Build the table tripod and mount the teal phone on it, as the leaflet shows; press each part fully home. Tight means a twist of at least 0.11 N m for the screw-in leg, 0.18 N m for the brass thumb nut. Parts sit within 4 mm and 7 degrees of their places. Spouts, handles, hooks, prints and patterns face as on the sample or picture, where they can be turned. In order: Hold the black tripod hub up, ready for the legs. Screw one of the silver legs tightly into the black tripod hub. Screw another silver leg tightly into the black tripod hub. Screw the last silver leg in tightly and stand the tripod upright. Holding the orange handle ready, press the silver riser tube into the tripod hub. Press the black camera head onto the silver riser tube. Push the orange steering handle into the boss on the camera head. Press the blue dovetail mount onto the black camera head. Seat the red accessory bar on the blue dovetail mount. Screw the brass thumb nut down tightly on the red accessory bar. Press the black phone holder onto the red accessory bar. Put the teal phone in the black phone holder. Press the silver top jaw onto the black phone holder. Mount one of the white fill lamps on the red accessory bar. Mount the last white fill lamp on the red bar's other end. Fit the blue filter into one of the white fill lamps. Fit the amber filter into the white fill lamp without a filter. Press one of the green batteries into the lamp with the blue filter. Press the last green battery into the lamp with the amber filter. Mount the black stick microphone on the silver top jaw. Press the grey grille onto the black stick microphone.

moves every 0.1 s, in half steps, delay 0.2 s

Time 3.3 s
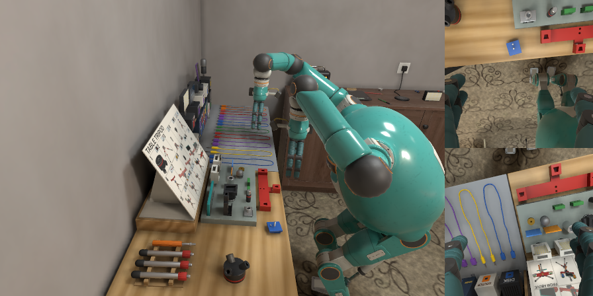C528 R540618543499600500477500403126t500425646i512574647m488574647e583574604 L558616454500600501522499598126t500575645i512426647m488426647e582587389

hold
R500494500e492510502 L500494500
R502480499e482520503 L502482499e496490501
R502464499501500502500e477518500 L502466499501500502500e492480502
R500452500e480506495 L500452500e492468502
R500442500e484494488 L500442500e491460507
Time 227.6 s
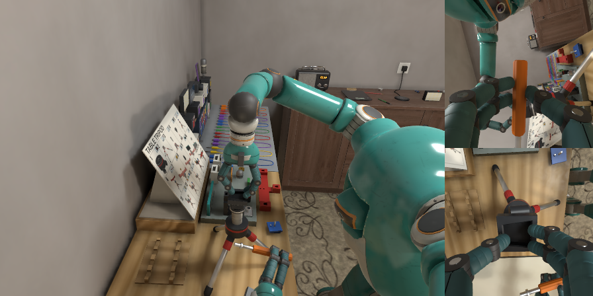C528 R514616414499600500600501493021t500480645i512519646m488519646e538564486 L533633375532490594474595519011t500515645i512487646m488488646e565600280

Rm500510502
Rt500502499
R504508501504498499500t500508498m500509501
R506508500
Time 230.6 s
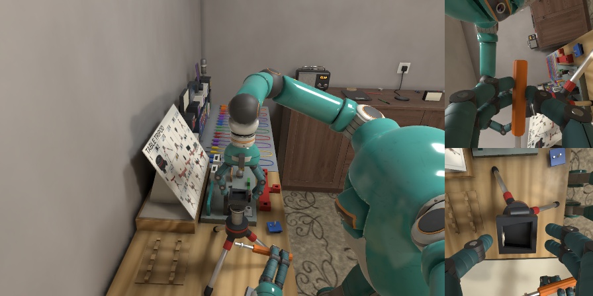C528 R515617414500600501600500493065t500458646i512541647m488541647e538564486 L533633375532490594474595519011t500515645i512487646m488487646e565599280

hold
R500502500
Rt500501500i500499500m500499500
Rt500505500i500495500m500495500
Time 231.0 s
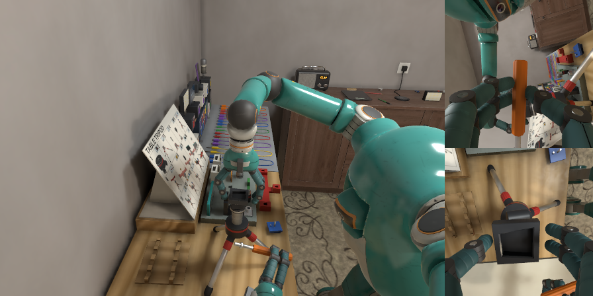C528 R515621415501600499600499491065t500458646i512541647m488541647e537566487 L533633375532490594474595519011t500515645i512487646m488487646e565599280

hold
Rt500505500i500495500m500495500
Rt500505500i500495500m500495500
Rt500505500i500495500m500495500
Rt500501500i500495500m500495500
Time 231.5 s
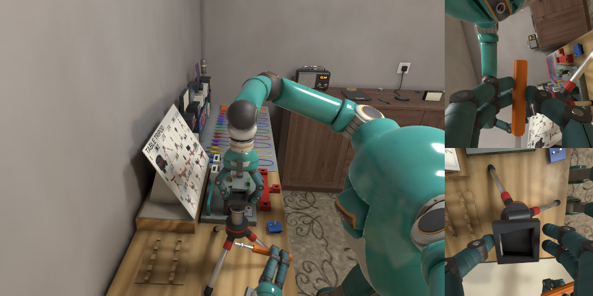C528 R514621415501600499600499491058t500462646i512537647m488537647e537566487 L533633375532490594474595519011t500515645i512487646m488487646e565599280

Rt500499500i500495500m500495500
Ri500495500m500495500
Ri500499500m500494500
Rt500510499i500495499m500494499
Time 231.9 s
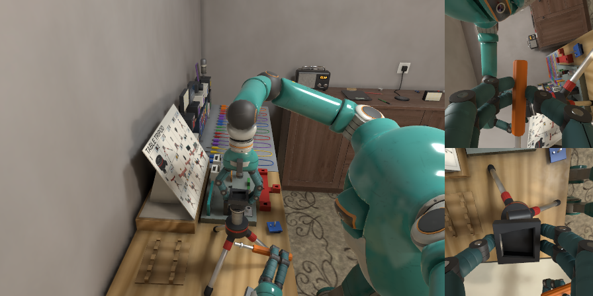C528 R514621415501600499600499491050t500464646i512532647m488532647e537566487 L533633375532490594474595519011t500515645i512487646m488487646e565599280

Rt500525494i500484496m500485496
Rt500537486i500474491m500475491
Rt500538484i500472490m500472489
Rt500539484i500470490m500470489
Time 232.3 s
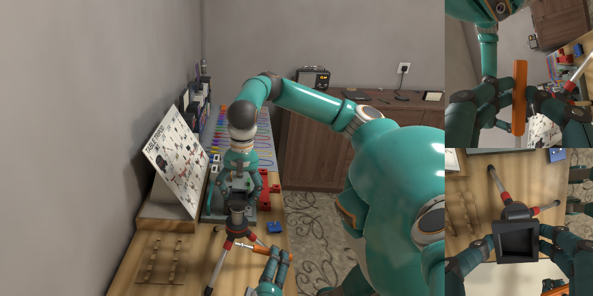C528 R514621415501600499600499491047t500465646i512530646m488529647e537566487 L533633375532490594474595519011t500515645i512487646m488487646e565599280

Rt500538484
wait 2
L507502510
L516504527
L529506552
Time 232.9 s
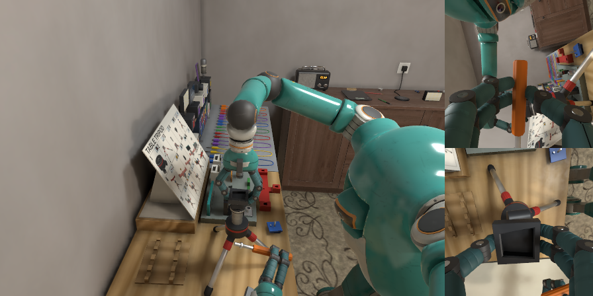C528 R514621415501600499600499491045t500467645i512529646m488529647e537566487 L533633375532490594474595519011t500515645i512487646m488487646e565599280

L542510573500502500500
L550512588
L551512594498502501500
L550512596498504501500
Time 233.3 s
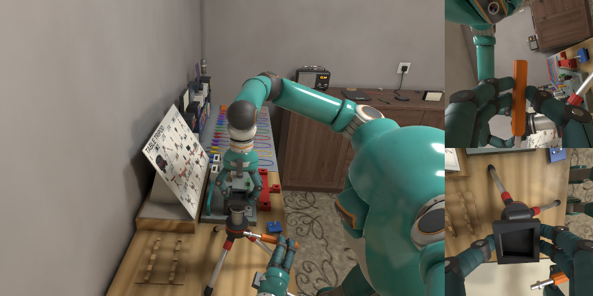C528 R514621415501600499600499491045t500467645i512529646m488529647e537566487 L541635387533490594475595519011t500515645i512487646m488487646e563603281

L547510599e458542541
L527506588499502502500
L503500570
L484494546
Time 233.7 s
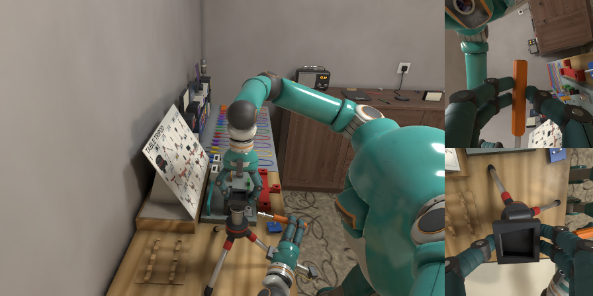C528 R514621415501600499600499491045t500467645i512529646m488529647e537566487 L551637408535490593475595519011t500515645i512487646m488487646e556612288

L475490522
L476494505
hold
hold
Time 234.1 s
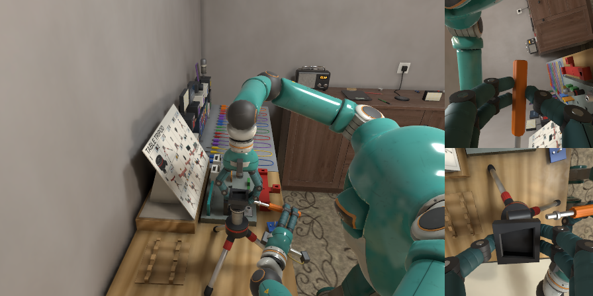C528 R514621415501600499600499491045t500467645i512529646m488529647e537566487 L548636416535491593474595519011t500515645i512487646m488487646e549615295

L498498501
L491496505500502500500
L481494507
L479494508498502501500t500467479i500525488m500526487
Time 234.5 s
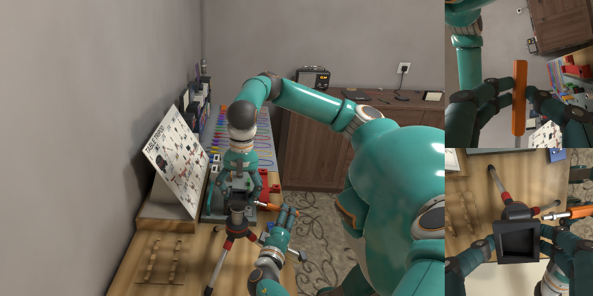C528 R514621415501600499600499491045t500467645i512529646m488529647e537566487 L546635416535491593474595519011t500515645i512487646m488487646e549615295

L481494507499502502500
L487496504
L488496501
L490496501t500468480i500526487m500528485
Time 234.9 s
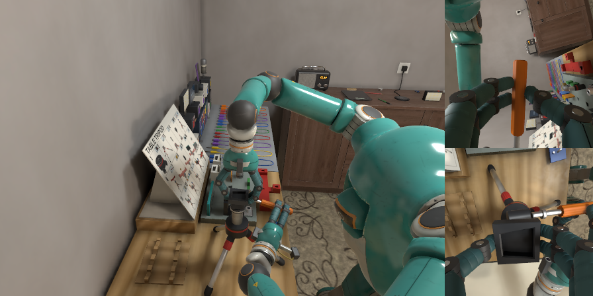C528 R514621415501600499600499491045t500467645i512529646m488529647e537566487 L543634418537492593474595519011t500514644i512487646m488487646e546614297

L490498501
L490498501
hold
hold
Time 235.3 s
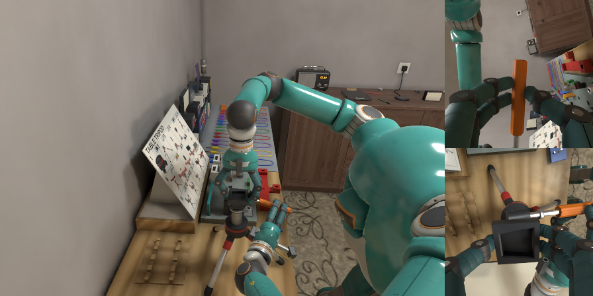C528 R514621415501600499600499491045t500466645i512529646m488529647e537566487 L541634418537492592474595519011t500514644i512486646m488486647e545614298

L501500498
L508502498
L514504498
L516504499
